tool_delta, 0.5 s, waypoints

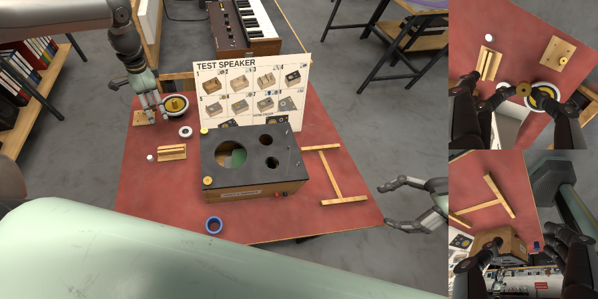R 430 509 146, -57 82 7, -12 0 -99, 70, tips 0 -45 145, 23 44 147, 0 43 147, -23 43 147. L -260 509 511, -1 100 0, -46 -1 89, 19, tips 0 20 144, 23 -78 144, 0 -17 145, -23 -86 142. Base. Camera 1472, 0 85 53, 100 0 0

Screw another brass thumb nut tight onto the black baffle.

R500500500500500500501t500500500i500500500m500500500r500501500 L445401461501500432485t500481492i500500500m500528487r500498498 B500500500
